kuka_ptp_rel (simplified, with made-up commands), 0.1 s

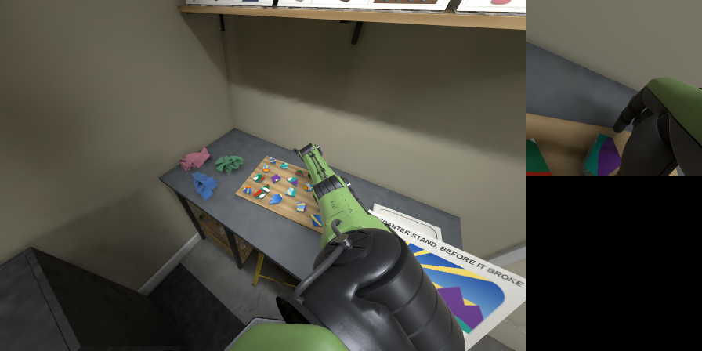R joints 34 45 35 -66 69, 451 -705 43, -4 0 -100, -9 -100 0, 40, tips 15 9 124, 16 84 125, 6 43 75, -10 40 67. Torso joints 772. Base. Head -40 45. Camera 125 -72 711, 54 -44 -72, -64 -77 0

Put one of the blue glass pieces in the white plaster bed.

PTP_REL {A1 -0.13, A2 -0.14, A3 -0.57, A4 1.11, A5 0.15}
GRIP(39.8)
